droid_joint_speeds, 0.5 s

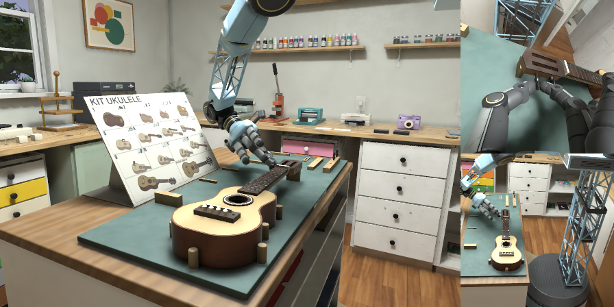R joints -22 103 -46 66 -120 -101 42, 535 19 69, -81 29 -51, 7 91 41, 5, tips 0 -15 176, 30 117 163, 0 14 178, -30 114 166. Torso joints 885. Base. Camera 197 908 307, 46 -86 -22, -88 -47 1

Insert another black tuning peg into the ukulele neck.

[-0.02, -0.01, 0.01, 0.06, 0.00, 0.02, -0.03, 1.00, 0.000, 0.000, 0.000, 0.000, 0.000, 0.000, 0.000, 0.000, 0.000, 0.000, 0.000, 0.000, 0.000, 0.000, 0.000, 0.000]
